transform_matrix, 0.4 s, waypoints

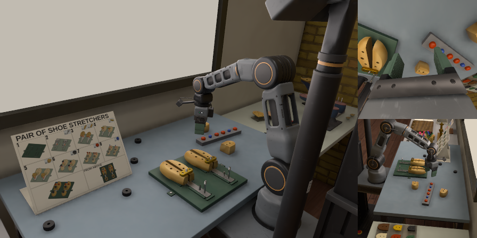R 487 -21 94, -1 1 -100, 68 -73 -1, 71. Base. Camera -316 730 600, 72 -57 -40, -60 -80 5
matrix: 0.729 0.684 -0.010 0.487 0.684 -0.729 0.007 -0.021 -0.002 -0.012 -1.000 0.094; gripper: 0.071
base: 0.000 0.000 0.000

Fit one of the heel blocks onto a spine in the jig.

matrix: 0.342 0.940 0.000 0.579 0.940 -0.342 -0.001 -0.123 0.000 0.000 -1.000 0.093
